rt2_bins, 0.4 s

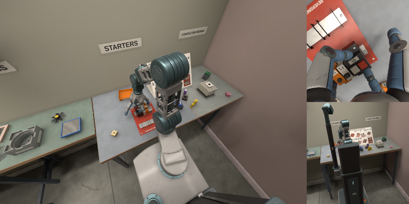R 466 58 70, -3 13 -99, 97 23 0, 39, tips 0 -29 155, 97 0 156, 0 29 156, -98 0 155. Base. Camera 9 132 696, 58 -25 -78, -40 -92 0

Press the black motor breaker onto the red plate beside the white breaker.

0 128 128 135 128 127 128 216 128 128 128 128 128 128 128 128 128 128 128 128 128 128 128
